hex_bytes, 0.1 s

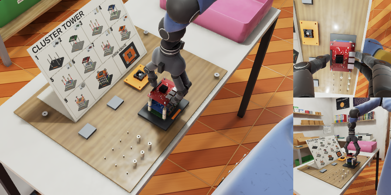R 62 964 804, -3 100 0, 81 3 -58, 69, tips 0 -46 177, 15 45 178, -15 45 178. Camera 1088, 0 78 62, 100 0 0

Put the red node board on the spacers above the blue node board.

803802821800800800A59800800800800800800800800800
